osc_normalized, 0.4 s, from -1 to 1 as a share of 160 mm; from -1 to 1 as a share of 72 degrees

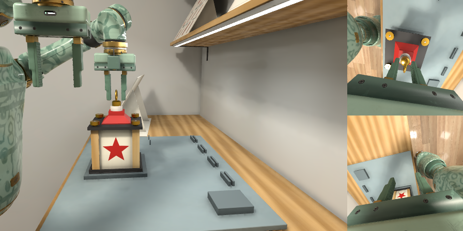R 363 -302 292, 0 0 -100, -100 0 0, 55. L 447 2 230, 0 0 -100, 100 -8 0, 30. Base. Camera 487 -805 322, 16 97 -18, 99 -16 2

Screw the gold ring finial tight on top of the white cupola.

[0.000, 0.000, 0.000, 0.000, 0.000, 0.000, 0.00, -0.003, 0.005, 0.235, 0.000, 0.000, 0.000, 0.45, 0.000, 0.000, 0.000]
